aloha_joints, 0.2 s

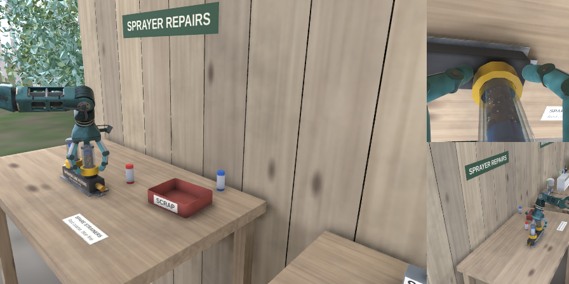R joints 33 31 57 33 -89 88, 494 -220 82, -7 -11 -99, -52 -84 13, 65, tips 0 -41 152, 35 20 153, -35 20 152. Torso joints 840. Base. Camera -90 -1108 452, 81 53 -27, 55 -83 2
[0.575, 0.545, 1.003, 0.570, -1.560, 1.541, 0.44, 0.000, -0.041, 0.152, 0.035, 0.020, 0.153, -0.035, 0.020, 0.152, 0.840, 0.000, 0.000, 0.000]

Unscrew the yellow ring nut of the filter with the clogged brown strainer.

[0.566, 0.468, 1.136, 0.518, -1.349, 1.990, 0.44, 0.000, -0.040, 0.152, 0.035, 0.020, 0.153, -0.035, 0.020, 0.152, 0.840, 0.000, 0.000, 0.000]
